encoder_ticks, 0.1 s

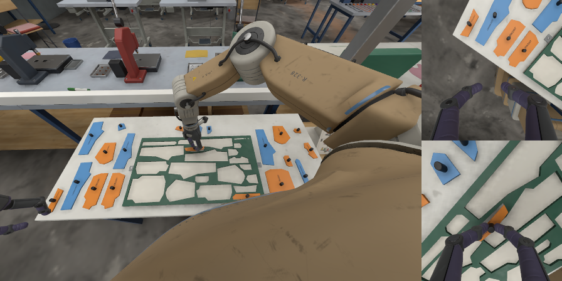R joints 93 2 -127 73 -54 14 -32, 417 -126 42, -4 1 -100, -96 -28 3, 7, tips 0 -13 146, 0 11 146. L joints 122 55 -127 120 -72 10 -108, 330 365 183, 0 0 -100, 19 -98 0, 33, tips 0 25 146, 0 -25 147. Torso joints 567. Base. Head -28 56. Camera 81 -31 605, 49 -26 -83, -47 -88 0
3102,2070,599,2881,1431,2211,1686,7,0,-13,146,0,11,146,3436,2669,606,3417,1226,2160,825,33,0,25,146,0,-25,147,567,0,0,2048,1731,2685

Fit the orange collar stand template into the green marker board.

3095,2070,597,2878,1437,2203,1687,0,0,-9,144,0,4,144,3437,2670,606,3417,1226,2160,824,33,0,25,146,0,-25,147,568,0,0,2048,1731,2685
